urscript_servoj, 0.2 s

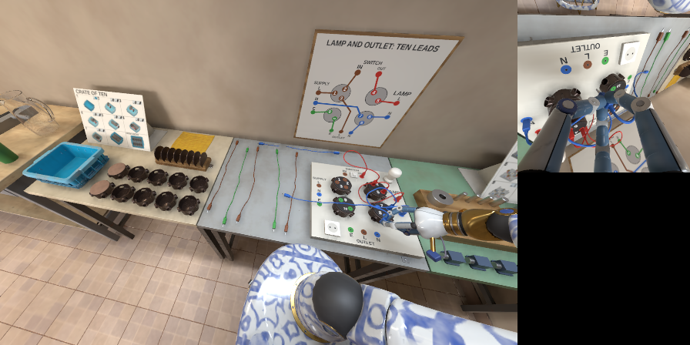R joints -67 -42 -110 116 -6 59 -100, 335 -221 147, 28 51 -82, 43 69 58, 3, tips 0 -4 143, 11 3 146, -12 4 146. Torso joints 518. Base. Head 12 52. Camera 14 165 716, 61 13 -78, 20 -98 0
servoj([-1.1742, -0.7265, -1.9223, 2.0168, -0.0972, 1.0294, -1.7502])
rq_move(250)
set_thumb([0.000, -0.004, 0.143])
set_index([0.011, 0.003, 0.146])
set_middle([-0.012, 0.004, 0.146])
set_torso([0.518])
set_base([0.000, 0.000, 0.0000])
set_head([0.2022, 0.9003])

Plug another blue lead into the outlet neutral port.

servoj([-1.2032, -0.8697, -2.0166, 1.9732, -0.1807, 0.9887, -1.8164])
rq_move(244)
set_thumb([0.000, 0.006, 0.136])
set_index([-0.012, -0.007, 0.129])
set_middle([0.012, -0.007, 0.130])
set_base([0.000, 0.000, 0.0001])
